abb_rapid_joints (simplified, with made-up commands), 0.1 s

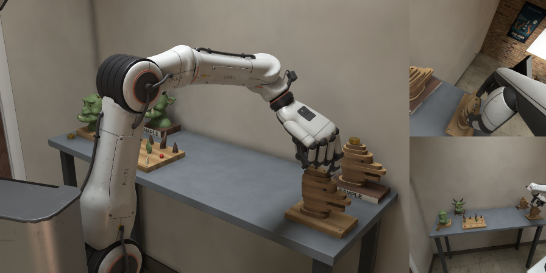R joints 26 9 94 -63 81 81, 533 -371 1021, 21 -10 -97, -40 -92 0, 34, tips 21 28 176, 21 103 178, 9 64 92, -14 59 82, -31 58 74. Torso joints 384. Base. Camera -605 -438 1513, 89 30 -35, 32 -95 -1
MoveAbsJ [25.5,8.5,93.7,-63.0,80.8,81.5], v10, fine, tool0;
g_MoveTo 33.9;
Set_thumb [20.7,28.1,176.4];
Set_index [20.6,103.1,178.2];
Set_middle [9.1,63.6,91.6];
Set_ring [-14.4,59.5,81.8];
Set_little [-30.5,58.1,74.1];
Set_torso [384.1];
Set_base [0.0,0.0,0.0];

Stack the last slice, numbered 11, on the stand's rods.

MoveAbsJ [25.5,8.5,93.7,-63.1,80.8,81.5], v10, fine, tool0;
g_MoveTo 31.9;
Set_thumb [19.7,28.1,176.4];
Set_index [20.6,102.1,178.2];
Set_middle [9.1,63.7,91.6];
Set_ring [-14.7,59.9,81.6];
Set_little [-29.9,58.1,74.0];
Set_base [0.1,-0.2,0.0];
